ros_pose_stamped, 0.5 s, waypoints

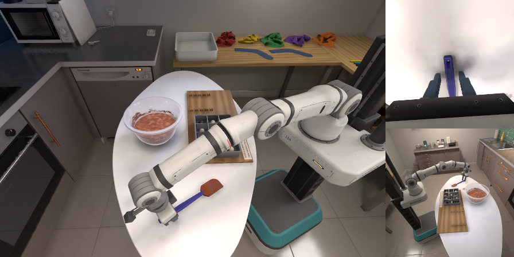R 758 19 17, -26 -4 -96, 16 -99 0, 38. Base. Camera 818 307 688, -32 -65 -69, -90 44 1
pose: {position: {x: 0.7578, y: 0.0185, z: 0.0170}, orientation: {x: 0.988, y: 0.080, z: -0.133, w: 0.009}}
gripper: {position: 0.0382}
base: {forward: 0.0000, left: 0.0000, turn_left: 0.000}

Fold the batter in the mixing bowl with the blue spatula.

pose: {position: {x: 0.7588, y: 0.0179, z: 0.0138}, orientation: {x: 0.988, y: 0.080, z: -0.133, w: 0.009}}
base: {forward: -0.0001, left: 0.0000, turn_left: -0.001}
